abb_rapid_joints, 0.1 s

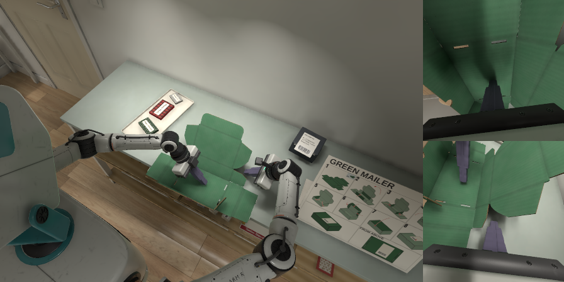R joints 71 35 -82 48 113 -64 -94, 626 -216 841, 14 53 -83, 98 4 19, 0. L joints 57 15 -73 78 72 -63 150, 500 -71 819, 6 -50 -86, 99 11 1, 0. Torso joints 388. Base. Camera 131 -315 1776, 49 28 -83, 51 -86 2
T_ROB_R: MoveAbsJ [70.6,34.7,-81.8,47.7,113.1,-64.2,-93.6], vmax, fine, tool0;
T_ROB_R: g_MoveTo 0.0;
T_ROB_L: MoveAbsJ [57.3,15.1,-72.8,77.5,72.0,-62.7,150.3], vmax, fine, tool0;
T_ROB_L: g_MoveTo 0.0;
Set_torso [387.9];
Set_base [0.0,0.0,0.0];

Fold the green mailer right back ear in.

T_ROB_R: MoveAbsJ [68.5,44.3,-82.3,65.7,110.2,-59.3,-85.6], vmax, fine, tool0;
T_ROB_L: MoveAbsJ [56.9,14.8,-73.1,76.7,72.1,-62.7,149.7], vmax, fine, tool0;
T_ROB_L: g_MoveTo 0.5;
